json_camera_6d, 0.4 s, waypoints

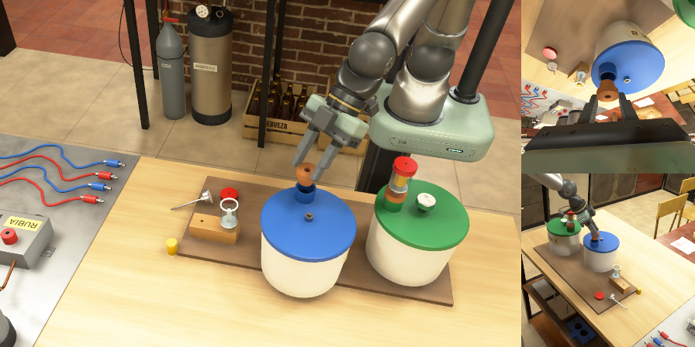R 85 -11 866, -46 84 28, 67 53 -52, 38. Base. Camera 803, 6 -73 -68
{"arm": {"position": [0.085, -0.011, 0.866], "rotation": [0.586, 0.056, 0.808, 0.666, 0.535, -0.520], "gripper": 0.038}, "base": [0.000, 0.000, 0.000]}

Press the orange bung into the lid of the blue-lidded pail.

{"arm": {"position": [0.085, -0.007, 0.869], "rotation": [0.586, 0.057, 0.809, 0.667, 0.532, -0.521], "gripper": 0.030}, "base": [0.000, 0.000, 0.000]}
